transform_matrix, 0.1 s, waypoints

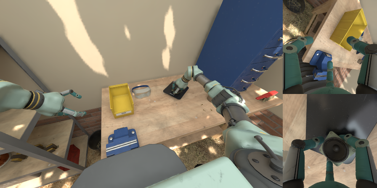R 623 -493 42, 31 9 -94, -91 -26 -33, 40, tips 0 -25 145, 26 14 145, -26 14 145. L 469 200 231, 39 -37 -85, 83 -27 50, 92, tips 0 54 146, 46 -27 147, -47 -27 147. Camera 105 -24 600, 69 -20 -69, -28 -96 0
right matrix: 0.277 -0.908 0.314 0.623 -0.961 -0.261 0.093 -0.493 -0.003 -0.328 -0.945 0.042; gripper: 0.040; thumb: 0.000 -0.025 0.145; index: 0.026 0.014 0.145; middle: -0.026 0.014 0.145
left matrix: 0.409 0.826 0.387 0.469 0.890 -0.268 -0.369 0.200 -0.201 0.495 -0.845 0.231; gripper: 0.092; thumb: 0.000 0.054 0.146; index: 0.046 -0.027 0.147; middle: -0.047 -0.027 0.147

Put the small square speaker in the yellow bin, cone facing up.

right matrix: 0.283 -0.905 0.318 0.623 -0.959 -0.267 0.093 -0.493 0.000 -0.331 -0.944 0.041; gripper: 0.023; thumb: 0.000 -0.020 0.143; index: 0.018 0.011 0.143; middle: -0.018 0.011 0.143
left matrix: 0.409 0.826 0.387 0.469 0.890 -0.269 -0.368 0.201 -0.200 0.495 -0.845 0.231; thumb: 0.000 0.055 0.147; index: 0.047 -0.026 0.146; middle: -0.047 -0.027 0.146
